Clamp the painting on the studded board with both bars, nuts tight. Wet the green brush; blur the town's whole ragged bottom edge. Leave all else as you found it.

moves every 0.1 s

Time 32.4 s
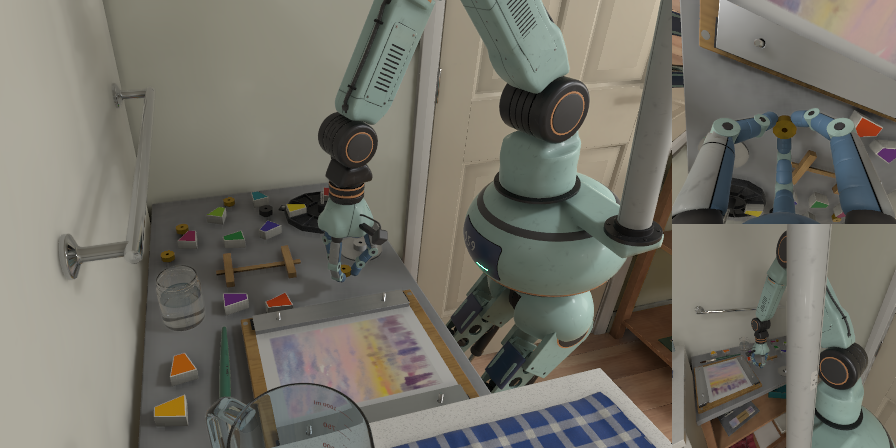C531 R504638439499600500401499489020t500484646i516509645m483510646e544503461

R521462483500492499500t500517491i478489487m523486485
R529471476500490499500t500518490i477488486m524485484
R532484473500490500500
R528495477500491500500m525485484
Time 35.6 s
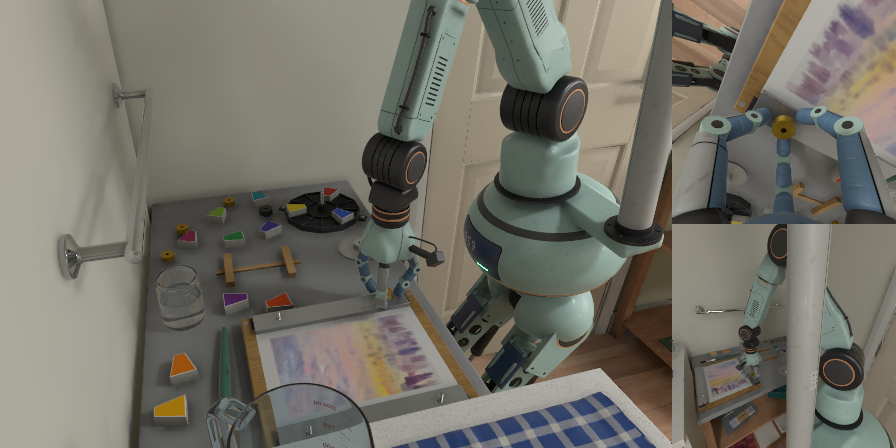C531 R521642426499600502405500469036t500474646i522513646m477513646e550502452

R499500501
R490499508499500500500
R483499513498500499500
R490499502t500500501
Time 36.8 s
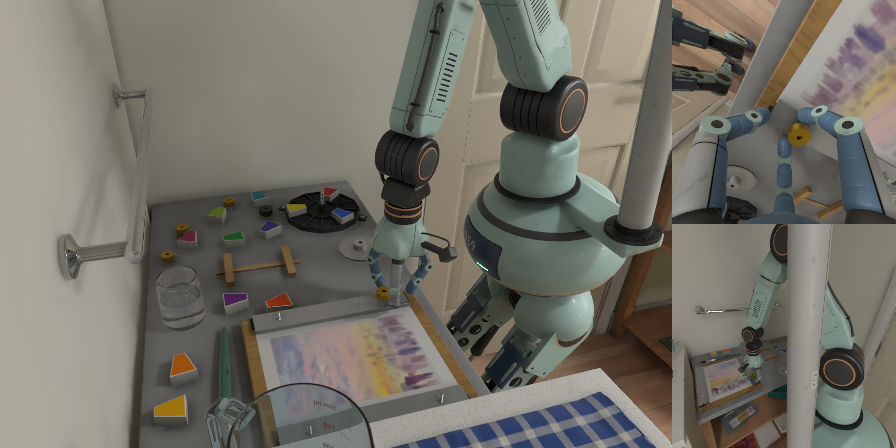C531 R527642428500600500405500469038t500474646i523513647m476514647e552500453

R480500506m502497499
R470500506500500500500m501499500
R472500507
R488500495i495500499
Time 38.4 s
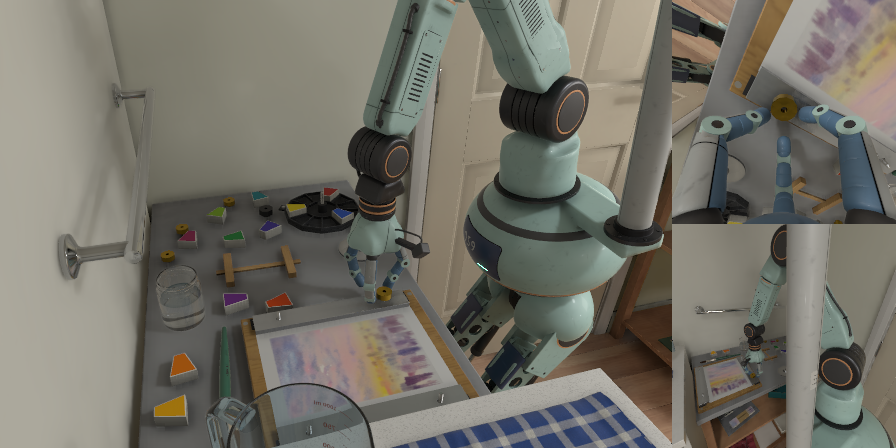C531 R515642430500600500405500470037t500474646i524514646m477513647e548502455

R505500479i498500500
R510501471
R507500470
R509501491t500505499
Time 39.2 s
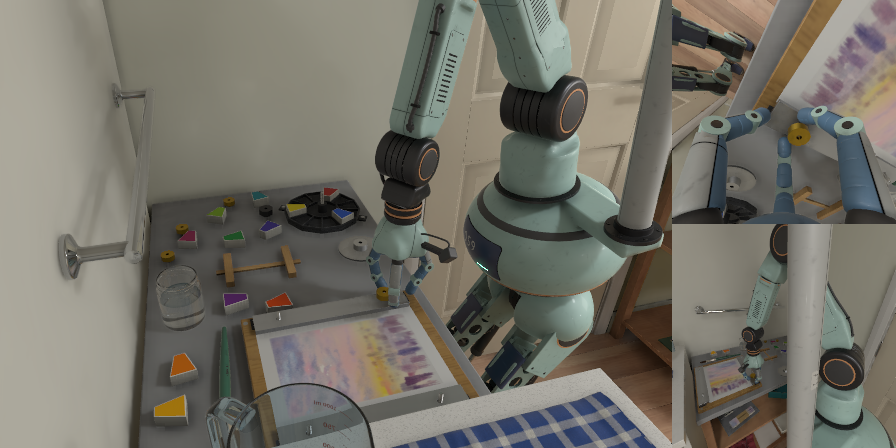C531 R526642428500600500405500469037t500474646i523514647m476514647e552500453

R481500506
R470500506m501500500
R471500507
R488501495
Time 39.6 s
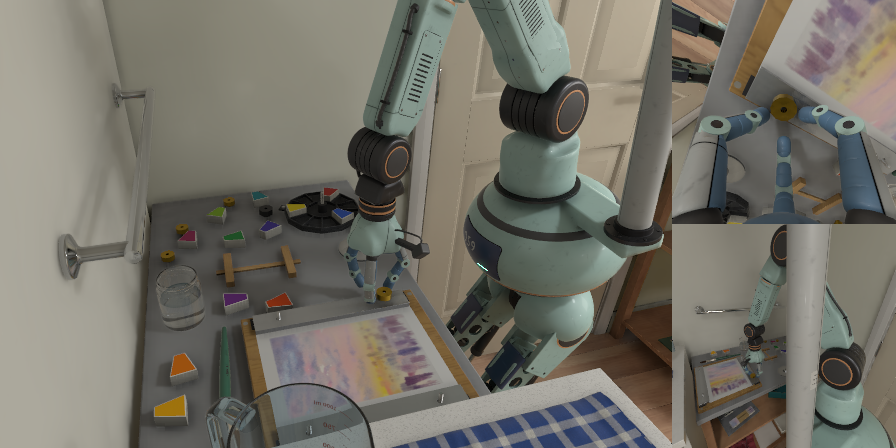C531 R516642430500600500405500469038t500473647i524514647m477513647e548502455

R505500480
R510500471
R507500471t500504499
R505501495t500506499
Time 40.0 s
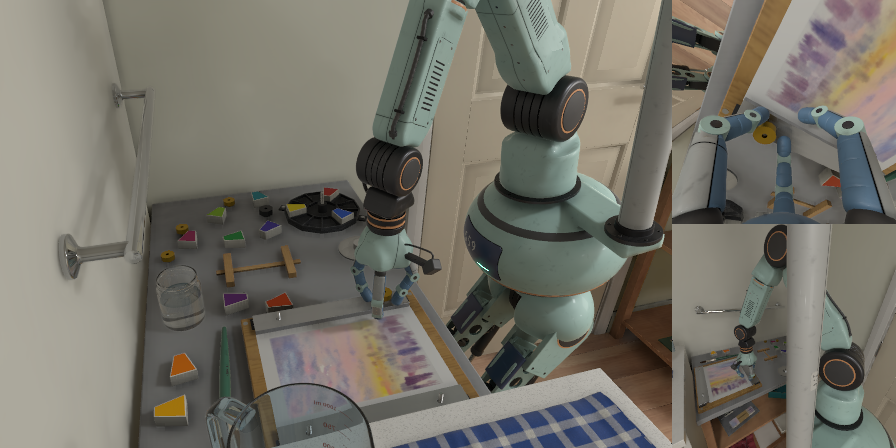C531 R519643420500600501405500469038t500473647i523514647m477513647e549504450

R506500519t500502500
R505499520
R502500508t500499500
hold
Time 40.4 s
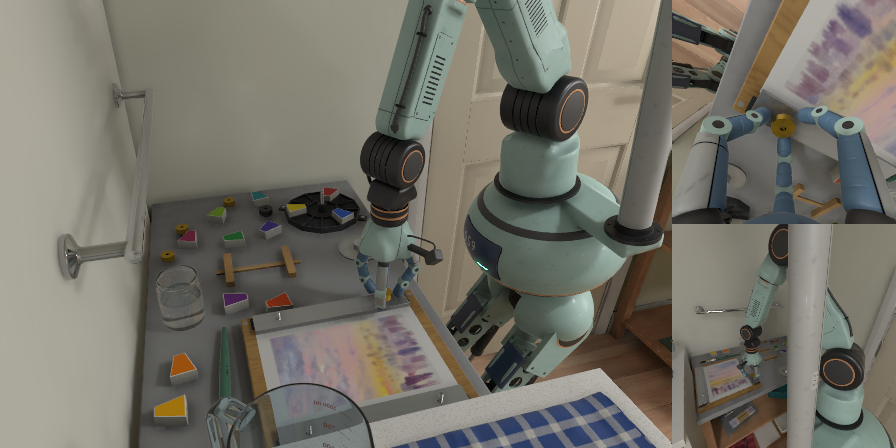C531 R520642426500600500405500469037t500474647i523514647m477513647e550502453

hold
hold
hold
R498500488
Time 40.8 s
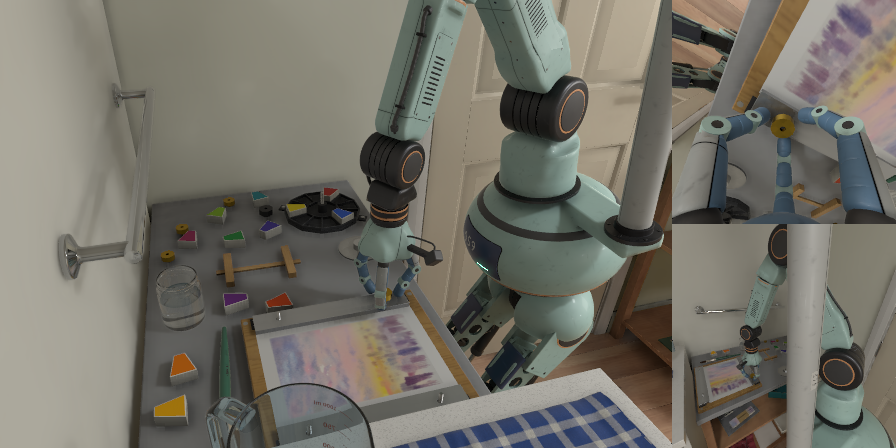C531 R520642425500600500405500469037t500473647i523514647m477513647e550502453

R497500479
R503500491
R511500510
R519499520
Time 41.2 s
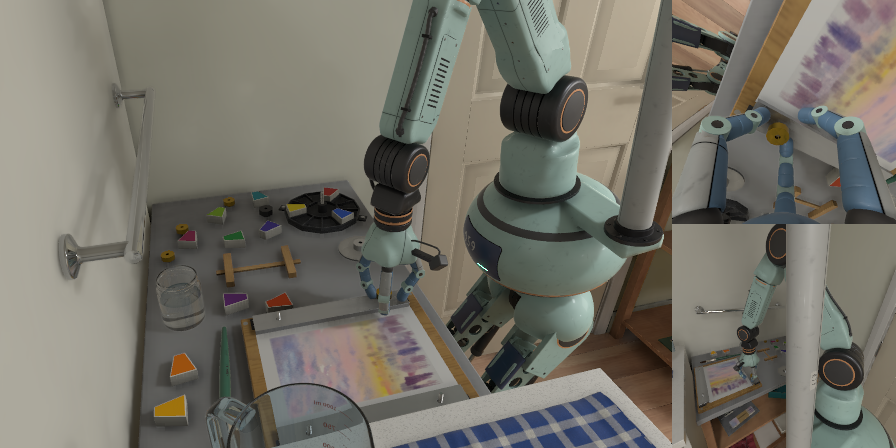C531 R522642424499600500405500469040t500473647i523514647m477519648e550502451

R520500520m499496499
R502500513m502494498
R480500506m501497499
R470500506m501499500
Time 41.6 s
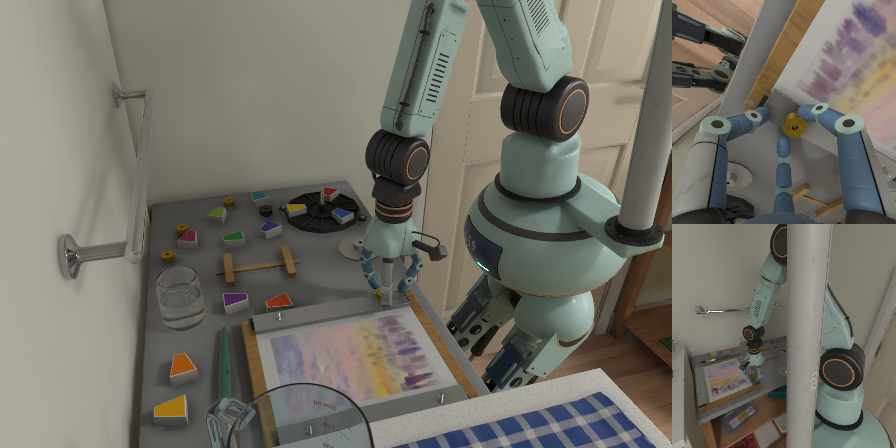C531 R521642429500600500405500469039t500473647i527513647m477513646e551501454

R472500507
R488500495m500501500
R505500480
R510500471500500500500
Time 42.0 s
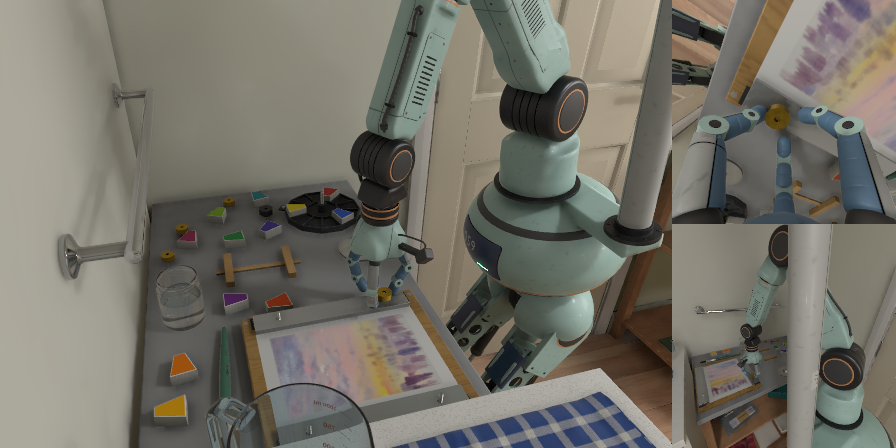C531 R518642425500600501405500469041t500469648i523514647m477513646e548503453

R507500470t500504499
R510501490t500505498
R515500515t500502499
R520499524
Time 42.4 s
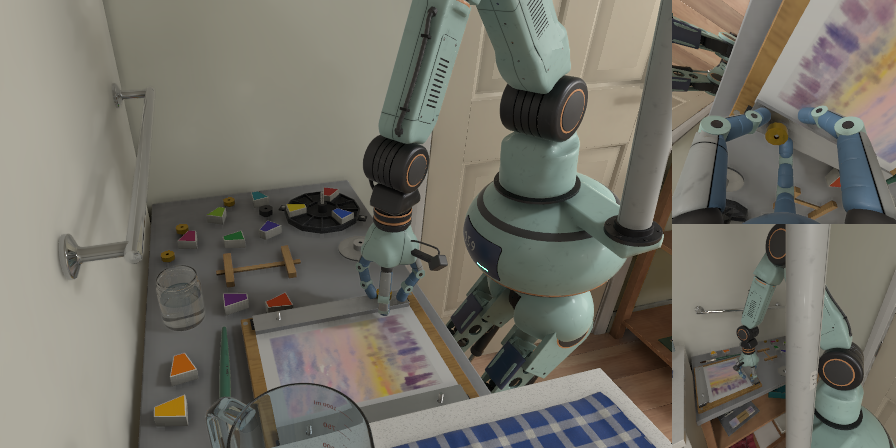C531 R522642424500600500405500469039t500474646i523514647m476518647e550502451

R521500522m500497500
R502500513m503494499
R480500506t500499501m502497500
R470501506m501499500
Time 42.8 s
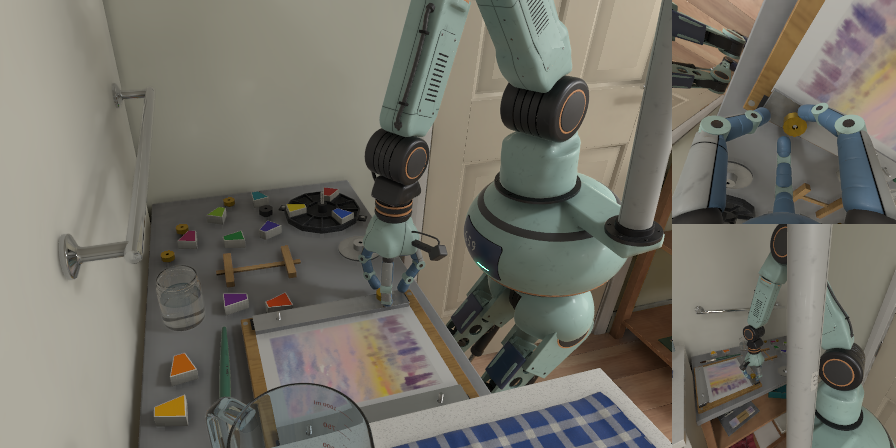C531 R523642429500600500405500469038t500474646i526512647m477513647e550501454

R472501507
R489500495
R505499479
R510500471
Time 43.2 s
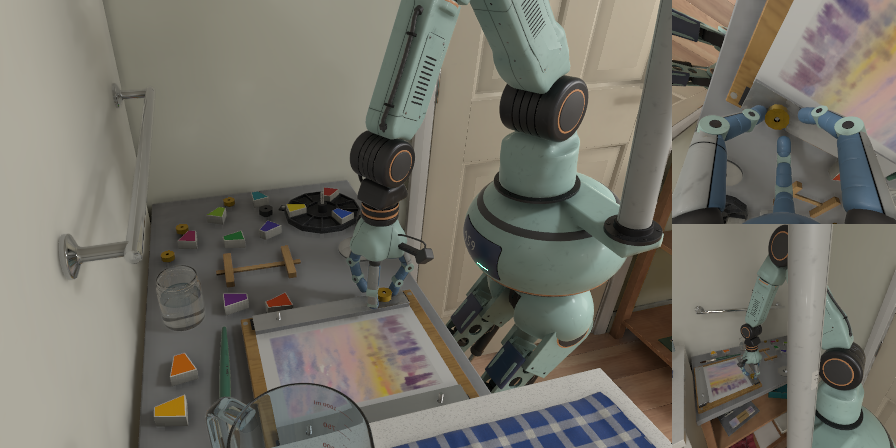C531 R518642425500600500405501469040t500469648i523514647m477513647e548503453

R507500471t500504499
R509500491t500505498
R515500515t500502499
R521500524
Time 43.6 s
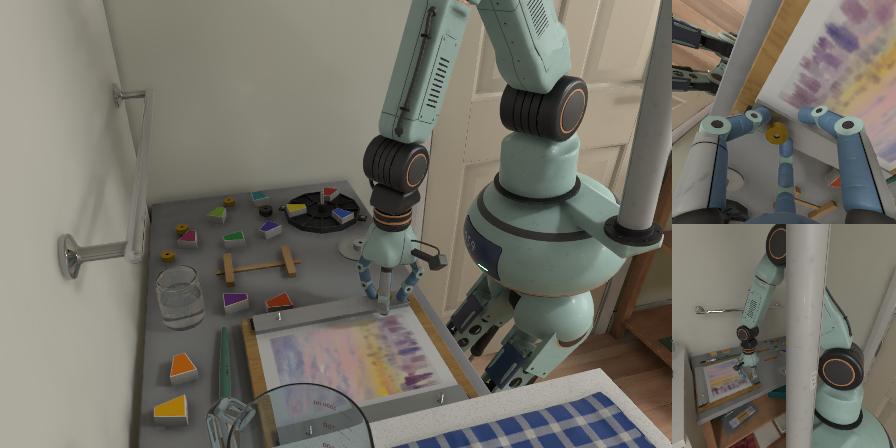C531 R522642424500600500405500469039t500474646i523514647m476519647e550502451

R521501521
R502500513t500499500
R480500506m502497499
R470500506m500499500
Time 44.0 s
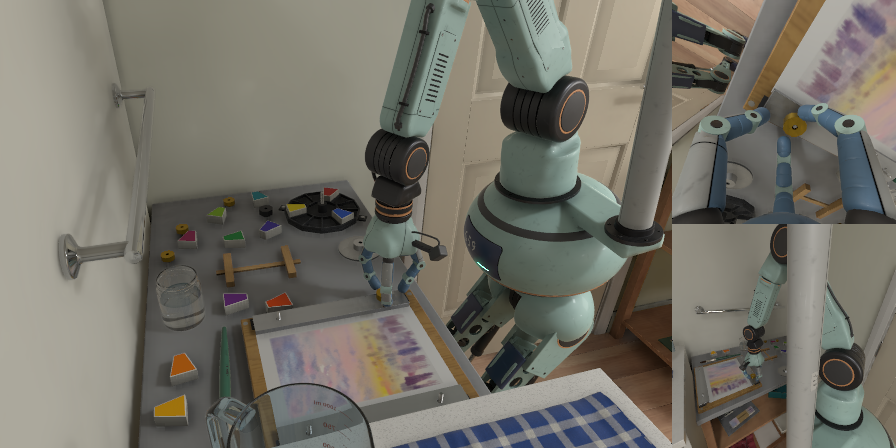C531 R521642429500600500405500469039t500473646i527512647m477513647e550501454

R473500507
R493500497i496500499
R514500485
R515500486
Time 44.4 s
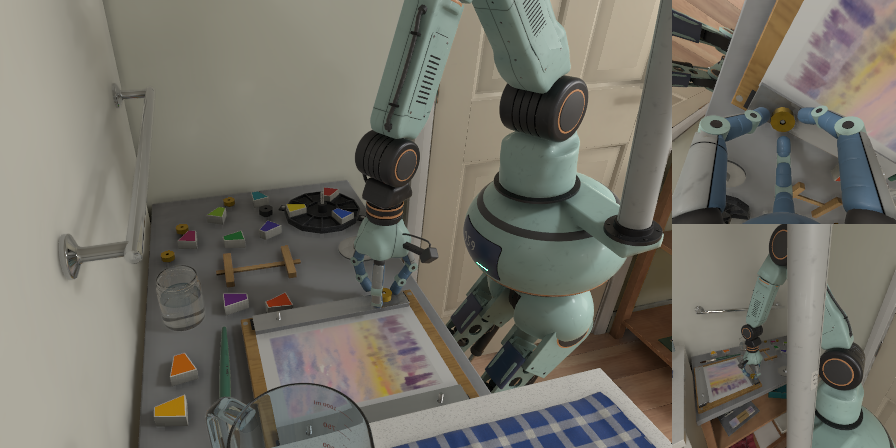C531 R520642426500600500405500469037t500473646i523514646m477513647e549502453

hold
hold
R500500501
hold
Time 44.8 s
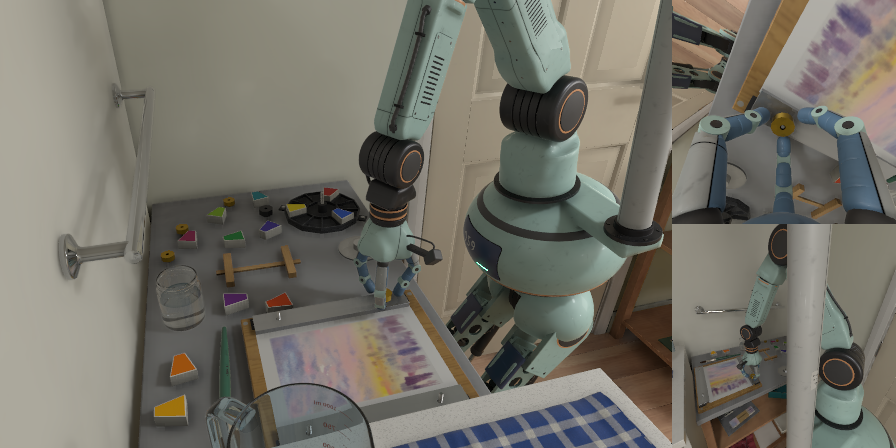C531 R520642426500600500405500470037t500473646i523514646m477513647e550502453

hold
R500500500500501500500t500504500i496497500m505498500
hold
Rt500504500m505497499
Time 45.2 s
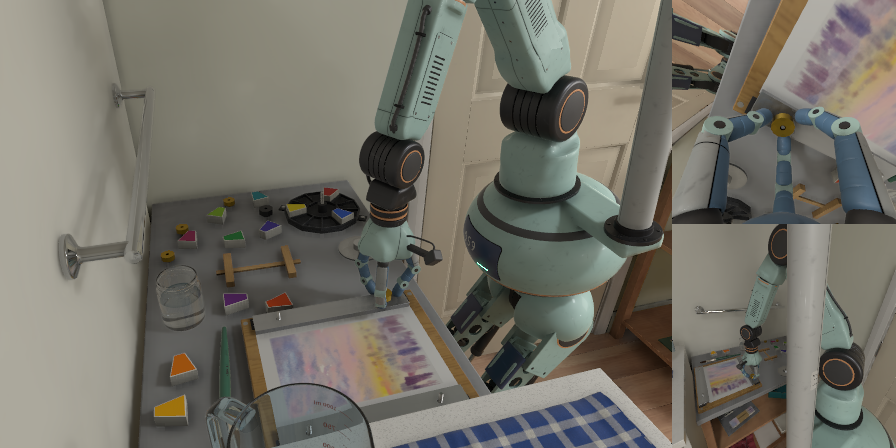C531 R520642426500600500404500470030t500477646i520511646m481511647e550502453

Rt500504500i496498500m505497499
R500500500500501500500t500504500i496498500m505497500
R500500500500505500500t500504500i496498500m500501500
R500500500500520500500t500499500i496497500m499501500
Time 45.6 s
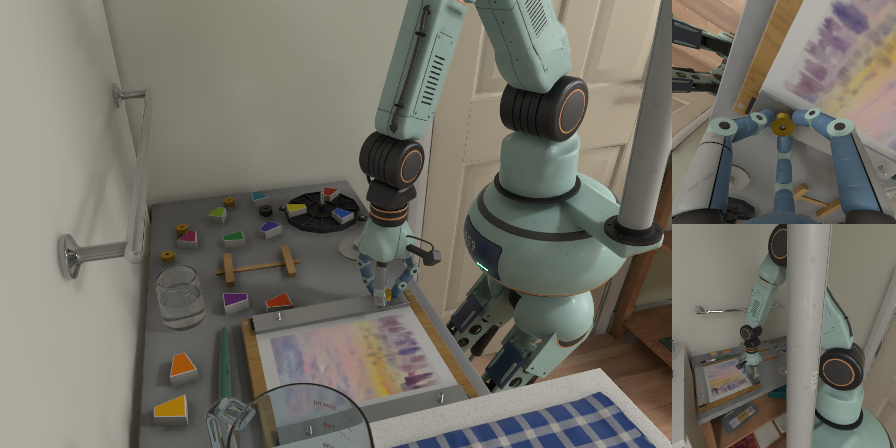C531 R520642426500600500403500477024t500480647i517510647m482511647e550502453

R500500500500537500500t500511494i486492492m516490491
R500500500500545500500t500522488i474485481m529482480
R500500500500544500500t500531480i464480468m538477467
R500500500500528500500t500531481
